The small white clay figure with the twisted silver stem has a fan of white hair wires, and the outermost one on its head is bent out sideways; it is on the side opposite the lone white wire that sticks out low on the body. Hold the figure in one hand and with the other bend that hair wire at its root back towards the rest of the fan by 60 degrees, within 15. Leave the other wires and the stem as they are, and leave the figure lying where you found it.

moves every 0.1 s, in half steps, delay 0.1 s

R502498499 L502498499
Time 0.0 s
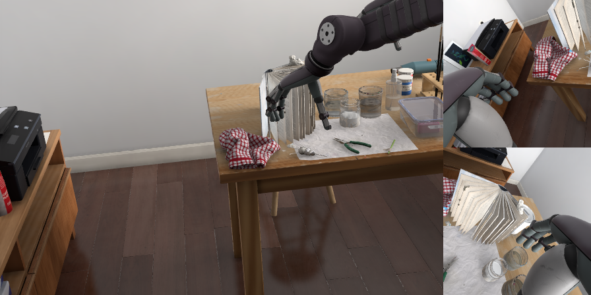C525 R602618661500600500424500565114t515476637i521609641m504609641r487610636l472611618e711551615 L538634574500600500576500435114t515524637i521391641m504391641r487390636l472389618e624550498

Rm500498500
Ri498500500m500476498r500488501l500497502
Ri496500500m501443479r501451491l498472508
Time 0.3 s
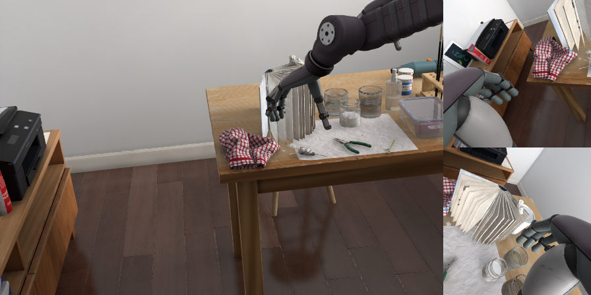C525 R602618661500600500424500565114t515476637i521609641m504608641r487610636l472611618e711551615 L538634574500600500576500435114t515524637i521391641m504391641r487390636l472389618e624550498

Ri495500500m502433452r502429464l501433494
Ri496500500m502454446r504440438l505424460
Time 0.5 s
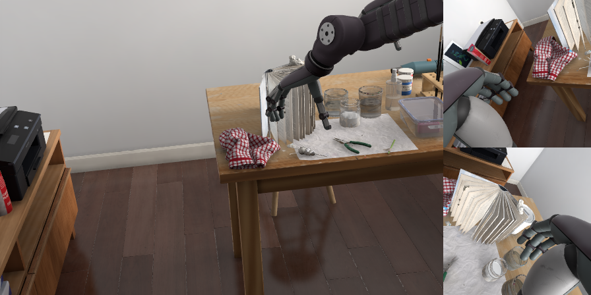C525 R602618661500600500424500565097t515476637i518609641m505566630r488577633l471593625e711551615 L538634574500600500576500435114t515524637i521391641m504391641r487390636l472389618e624550498

Rm502482463r503471450l507453439
Rr502493476l504487453
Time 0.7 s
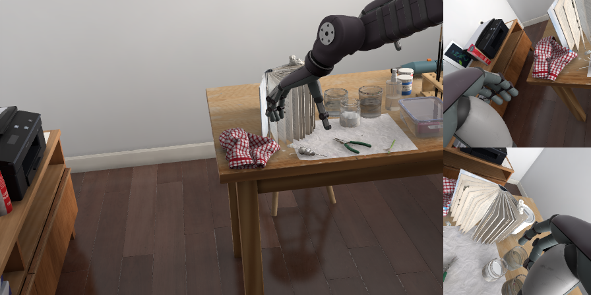C525 R602618661500600500424500565083t515475637i516609641m506537589r490534588l475533598e711551615 L538634574500600500576500435114t515524637i521391641m504391641r487390636l472389618e624550498

Rm500499495r500499492l502502483
Rr500500494l501501495
